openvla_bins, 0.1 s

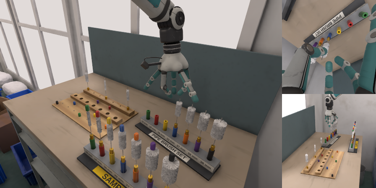R 122 -3 624, 11 93 35, 74 -31 59, 26, tips 0 -20 145, 111 -36 131, 13 17 145, -13 18 145, -112 -36 130. Base. Camera 517, 2 -88 -47

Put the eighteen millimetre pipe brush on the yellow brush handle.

113 119 138 128 128 128 32 128 134 125 126 129 130 123 123 126 132 123 126 130 129 130 128 128 128
